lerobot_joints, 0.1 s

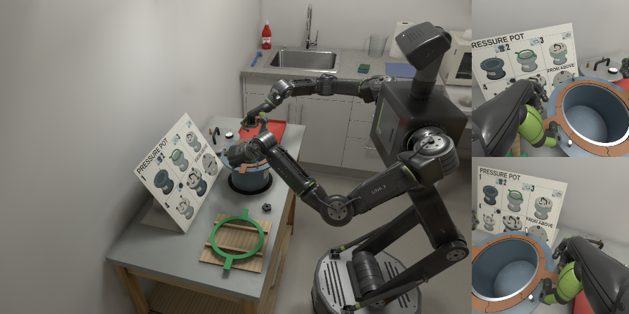R joints 61 55 -54 105 59 -62 69, 564 -199 175, 10 49 -86, 98 -21 -1, 25, tips 16 19 106, 16 75 108, 6 43 75, -10 40 66, -21 39 60. L joints 61 17 -42 81 54 -72 41, 608 8 183, -9 -49 -87, -98 20 -1, 26, tips 16 -19 106, 16 -75 107, 6 -43 74, -10 -40 66, -21 -39 59. Torso joints 453. Base. Camera 542 983 910, 7 -81 -59, -100 -5 -5
{"right_j1.pos": 61.3, "right_j2.pos": 54.5, "right_j3.pos": -54.4, "right_j4.pos": 105.5, "right_j5.pos": 58.9, "right_j6.pos": -62.4, "right_j7.pos": 68.9, "right_grip.pos": 27, "right_thumb_x.pos": 16.2, "right_thumb_y.pos": 18.7, "right_thumb_z.pos": 106.3, "right_index_x.pos": 16.2, "right_index_y.pos": 75.1, "right_index_z.pos": 107.8, "right_middle_x.pos": 6.2, "right_middle_y.pos": 43.4, "right_middle_z.pos": 74.7, "right_ring_x.pos": -10.1, "right_ring_y.pos": 39.9, "right_ring_z.pos": 66.5, "right_little_x.pos": -20.9, "right_little_y.pos": 38.9, "right_little_z.pos": 59.8, "left_j1.pos": 60.9, "left_j2.pos": 17.3, "left_j3.pos": -41.7, "left_j4.pos": 81.3, "left_j5.pos": 54.0, "left_j6.pos": -72.0, "left_j7.pos": 40.6, "left_grip.pos": 27, "left_thumb_x.pos": 16.2, "left_thumb_y.pos": -18.6, "left_thumb_z.pos": 106.3, "left_index_x.pos": 16.2, "left_index_y.pos": -75.5, "left_index_z.pos": 107.4, "left_middle_x.pos": 6.2, "left_middle_y.pos": -43.3, "left_middle_z.pos": 74.3, "left_ring_x.pos": -9.9, "left_ring_y.pos": -40.0, "left_ring_z.pos": 66.4, "left_little_x.pos": -21.4, "left_little_y.pos": -38.8, "left_little_z.pos": 59.2, "t1.pos": 453.4, "forward.pos": 0.0, "left.pos": 0.0, "turn_left.pos": 0.0}

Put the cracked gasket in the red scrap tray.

{"right_j1.pos": 60.1, "right_j2.pos": 54.3, "right_j3.pos": -54.7, "right_j4.pos": 105.0, "right_j5.pos": 58.4, "right_j6.pos": -61.0, "right_j7.pos": 68.2, "right_grip.pos": 25, "right_thumb_x.pos": 16.2, "right_thumb_y.pos": 20.7, "right_thumb_z.pos": 106.3, "right_index_x.pos": 16.2, "right_index_y.pos": 74.1, "right_index_z.pos": 107.7, "right_middle_x.pos": 6.4, "right_middle_y.pos": 43.4, "right_middle_z.pos": 74.1, "right_ring_x.pos": -10.2, "right_ring_y.pos": 39.9, "right_ring_z.pos": 66.8, "right_little_x.pos": -21.1, "right_little_y.pos": 39.2, "right_little_z.pos": 59.2, "left_j1.pos": 59.5, "left_j2.pos": 17.3, "left_j3.pos": -42.1, "left_j4.pos": 81.7, "left_j5.pos": 53.3, "left_j6.pos": -70.8, "left_j7.pos": 40.6, "left_grip.pos": 26, "left_thumb_x.pos": 16.1, "left_thumb_y.pos": -20.6, "left_thumb_z.pos": 106.3, "left_index_x.pos": 16.2, "left_index_y.pos": -74.5, "left_index_z.pos": 107.4, "left_middle_x.pos": 6.2, "left_middle_y.pos": -43.2, "left_middle_z.pos": 73.6, "left_ring_x.pos": -10.0, "left_ring_y.pos": -40.1, "left_ring_z.pos": 66.6, "left_little_x.pos": -21.1, "left_little_y.pos": -38.8, "left_little_z.pos": 59.0, "t1.pos": 453.4, "forward.pos": -0.2, "left.pos": -0.1, "turn_left.pos": 0.0}
